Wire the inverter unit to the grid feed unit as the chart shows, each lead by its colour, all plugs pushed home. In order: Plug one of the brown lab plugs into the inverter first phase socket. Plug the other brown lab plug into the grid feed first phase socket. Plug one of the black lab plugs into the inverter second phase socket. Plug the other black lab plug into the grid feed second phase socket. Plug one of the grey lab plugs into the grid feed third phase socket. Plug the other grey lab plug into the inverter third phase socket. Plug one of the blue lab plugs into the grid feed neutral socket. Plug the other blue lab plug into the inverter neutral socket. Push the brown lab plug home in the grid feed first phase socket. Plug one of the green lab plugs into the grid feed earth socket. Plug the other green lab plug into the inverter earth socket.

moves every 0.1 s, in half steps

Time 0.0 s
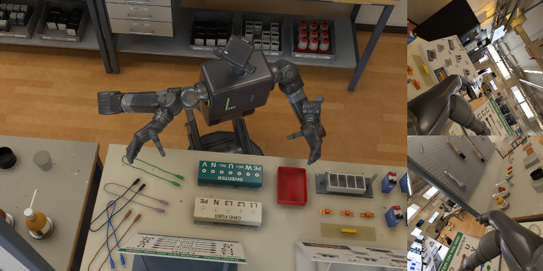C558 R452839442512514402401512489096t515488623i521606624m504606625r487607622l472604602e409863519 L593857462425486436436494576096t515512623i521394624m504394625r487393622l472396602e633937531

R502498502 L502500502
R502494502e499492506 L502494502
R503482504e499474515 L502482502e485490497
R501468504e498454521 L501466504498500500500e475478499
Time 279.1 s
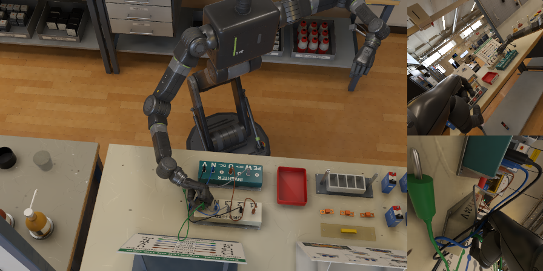C558 R503911423525534409597497526000t516536605i518557608m506545563r490543556l478542551e452893533 L660865554478591464546542578011t517471606i518435607m507457574r490460566l479461559e666847661

R500498500e490494502
hold
hold
hold
Rt502515492i503484491
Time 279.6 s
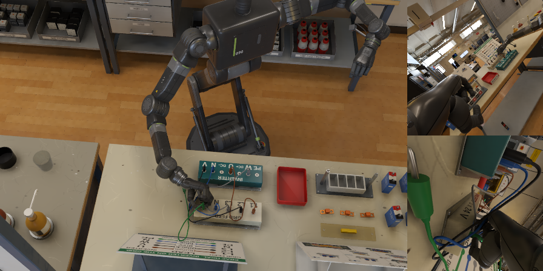C558 R503911423525534409597497526000t517536606i518557608m506545563r490543556l478542551e451892533 L660865554478591464546542578011t517471606i518435607m507457574r490460566l479461559e666848661

Rt503516491i504484490 Le499520494
Ri503484491 Le498536490
Ri504483490 Le497544486
Ri504484490 Le495548487
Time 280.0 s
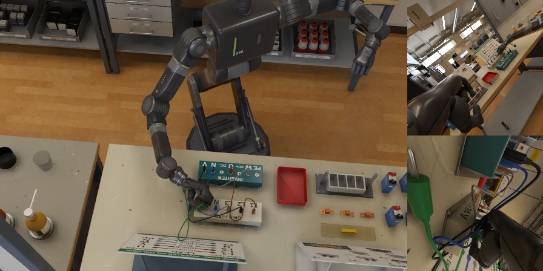C558 R503911423525534409597497526000t517536606i519557608m506545563r490543556l478542551e451892533 L660865554478591464546542578011t517471606i518435607m507457574r490460566l479461559e665853659

Le494552481
R500500498 Le493558475
Ri504483490 Le492562469
Rt502513493i503487492 Le489566463
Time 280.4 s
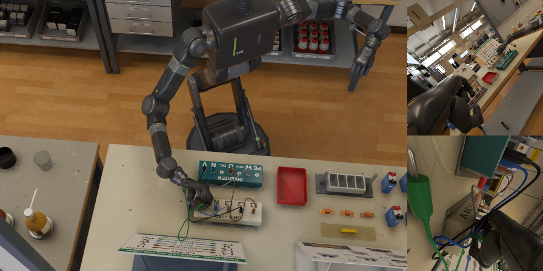C558 R503911423525534409597497526000t517536606i518557608m506545563r490543556l478542551e451892533 L660865554478591464546542578011t517471606i518435607m507457574r490460566l479461559e664863655

Rt502510495i502489494m500500499 Le488568458
Rt502512494i502488493 Le484568450
Rt502508496i502491495 Le483568444
Rt502510495i501489494 Le480568437
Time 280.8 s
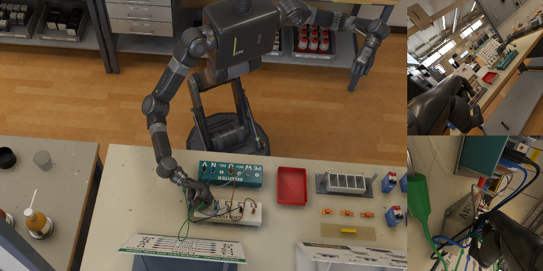C558 R504910423525534409597497526001t518535606i524557609m506545562r490543556l478542551e451892533 L660865554478591464546542578011t517471606i518435607m507457574r490460566l479461559e662876646

Rt501512494i498487492m500500501 Le479564431
Rt502514493i501486491 Le476558425
Rt502509496i502490495 Le476548425
hold
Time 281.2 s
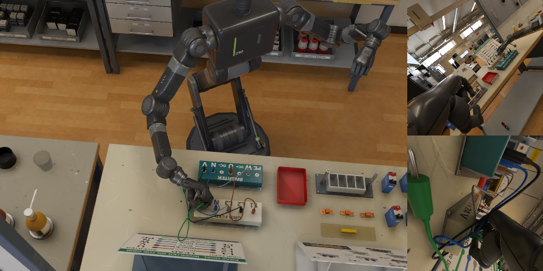C558 R503911423525534409597497526001t517535606i519557608m506545563r490543556l478542551e451892533 L660865554478591464546542578011t517471606i518435607m507457574r490460566l479461559e657888632

hold
Rt502510495i502489494
Rt502512494i503487492
Rt502514493i503485491
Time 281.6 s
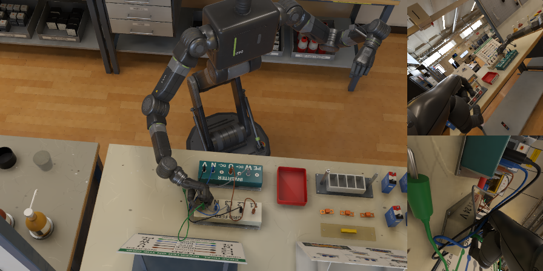C558 R503911423525534409597497526001t517535606i518557608m506545563r490543556l478542551e451892533 L660865554478591464546542578011t517471606i518435607m507457574r490460566l479461559e657889630

Rt502513493i503487492
Rt502510495i502490494m500499501r500500501l500500501
Rt501503498i500498497m500499505r500499503l501498503
Rt501495500i499506499m500497508r500499506l501497506
Rt501493501i499508499m500499507r500498506l500498504
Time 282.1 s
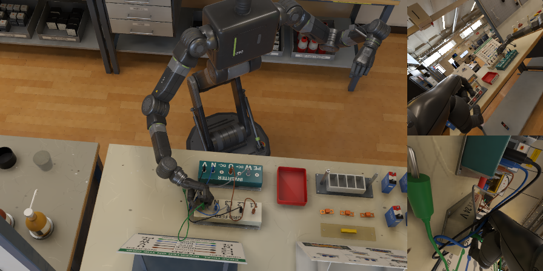C558 R503911423525534409597497526003t517533605i518560607m506543569r490542560l479539555e451892533 L660865553478591464546542578011t517471606i518435607m507457574r490460566l479461559e657889630

Rt501493502i499508500l500499503
Rt500496501i499504501m500500502r500500502l500500502
Rt500499500m500500502r500500502
Ri500499500m500500503r500500502l501500502
Rt500501500r500500502
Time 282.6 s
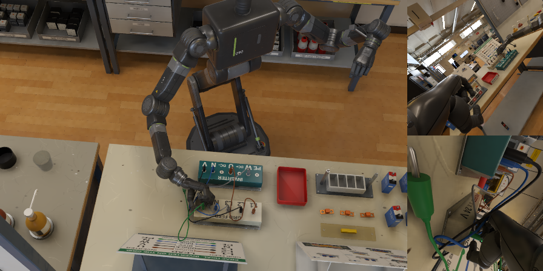C558 R503911423525534409597497526011t518528607i517566608m506543573r490541564l478539558e451892533 L660865553478591464546542578011t517471606i518435607m507457574r490460566l479461559e657889630

Rr500500502l501500502
R499496504l500500501
R498494511r500499501
R494484522
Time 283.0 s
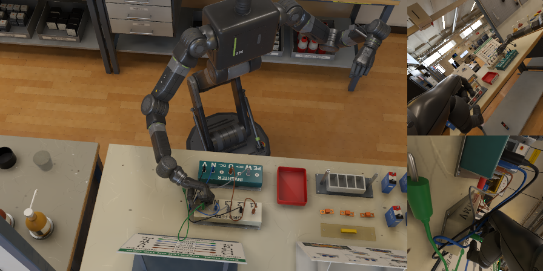C558 R503910424525534409596497526010t518529607i517565608m506543574r490541566l479539560e451892534 L660865553478591464546542578011t517471606i518435607m507457574r490460566l479461559e657889630

R491472528
R492446532
R491420530502500500500
R496408533509502496500
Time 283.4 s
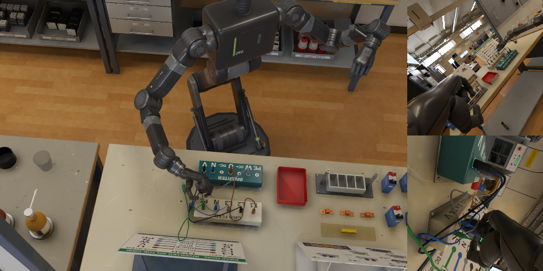C558 R501899430525535410597497526010t518529607i517565608m506543574r490540566l479539560e444889538 L660865553478591464546542578011t517471606i518435607m507457574r490460566l479461559e657889630

R497412539517502495500e438438506
R501428547527502493500e438432508
R502440553535502489500e444428507
R502450555539504489500e453432509
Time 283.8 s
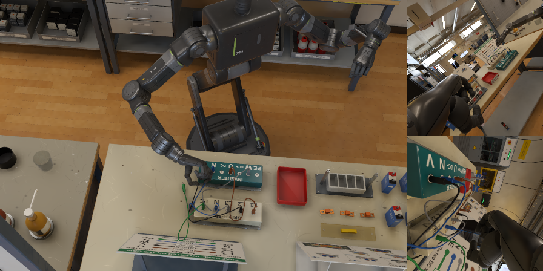C558 R501887439526550417597488522010t518529607i517565608m506543574r490540566l479539560e432877539 L660865554478591464546542578011t517471606i518435607m507457574r490460566l479461559e657889630

R501452557541504488500
R500454555541502488500
R500456555541502488500
R502458553541504488500 L494502491502500500500
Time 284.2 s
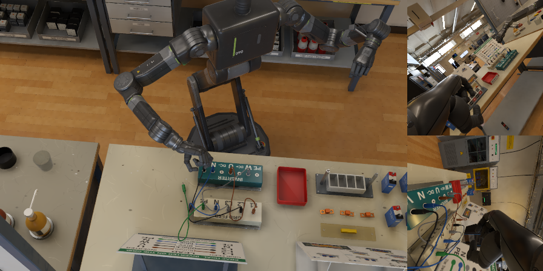C558 R501879450528568432596476515010t518529607i517565608m506543574r490540566l479539560e425865541 L660865553478591464546542578011t517471606i518435607m507457574r490460566l479461559e657889630

R502460555541504490500 L486508480504502501500
R502462553541502488500 L468516461510504500500e503500475
R500466553541502488500 L455522443515508501500
R500468553541504488500 L442528430516508501500
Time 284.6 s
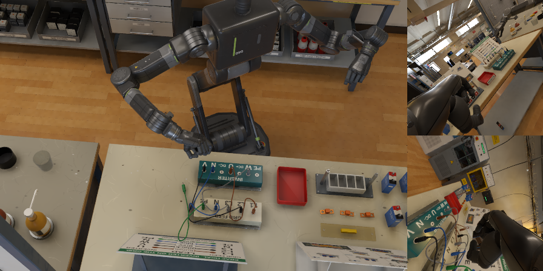C558 R501873462532581451594466506010t518529607i517565608m506543574r490540566l479539560e422860542 L653868546477593471549537579011t517471606i518435607m507457574r490460566l479461559e658888626

R500470553541504490500 L436532423519508503500
R500472553541502490500 L434536423519508503500
R500474553541502490500 L434536421519510503500
R502476553539504489500 L436538423517508503500
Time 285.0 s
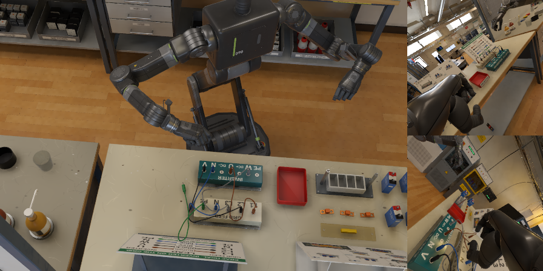C558 R501868473536589473592461494010t518529607i517565608m506543574r490540566l479539560e421859544 L641875531474595485553527580011t517471606i518435607m507457574r490460566l479461559e659887615

R502478553539504489500 L439538426517508503500e481506420
R500482545533502490500 L450532438515506501500
R500486533525502493500e496496509 L463522456511506502500
R502490520516500497500e497494505 L479512475
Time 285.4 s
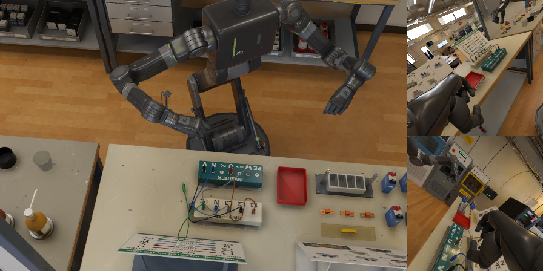C558 R501865481541591491589458484010t518529607i517565608m506543574r490540566l479539560e421861546 L632881521472596495556521580011t517471606i518435607m507457574r490460566l479461559e656888601

Re498494500
hold
hold
hold
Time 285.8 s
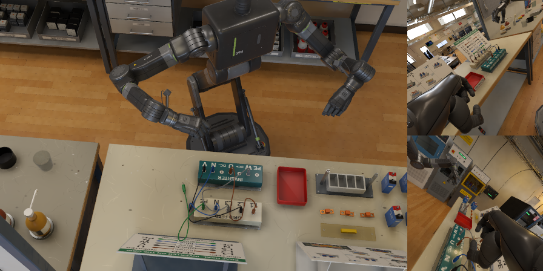C558 R501865482541591492589458483010t518529607i517565608m506543574r490540566l479539560e421860546 L631881520472596495556521580011t517471606i518435607m507457574r490460566l479461559e655888600

hold
hold
R502498502 L504498501
R504498501 L505498503
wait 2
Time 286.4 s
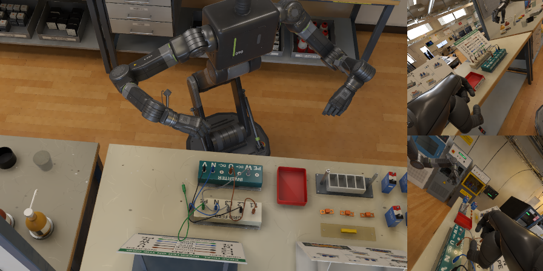C558 R501865482541591492589458483010t518529607i517565608m506543574r490540566l479539560e421860546 L632881520472596495556521580011t517471606i518435607m507457574r490460566l479461559e655888601

L502500502
hold
B500500499
B501498493
B504494482
B506489469
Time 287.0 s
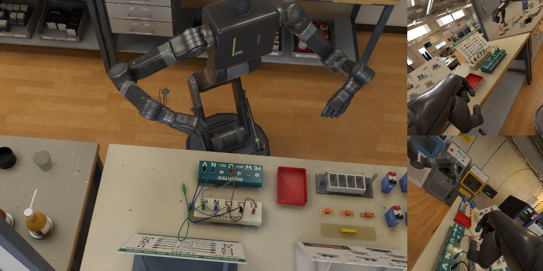C558 R497864482541591491589458481010t518529607i517565608m506543574r490540566l479539560e419860548 L629881517471596495559521578011t517471606i518435607m507457574r490460566l479461559e655888597

B508484456
B510481446
B512478436
B512475430
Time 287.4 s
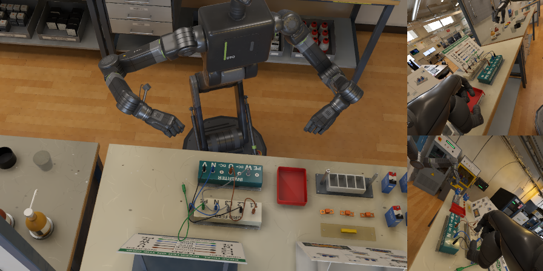C558 R472865484539591485584458466010t518529607i517565608m506543574r490540566l479539560e408860560 L608882496471596500571521567011t517471606i518435607m507457574r490460566l479461559e648888575

B513473423
B514472420
B514472419
B514472420
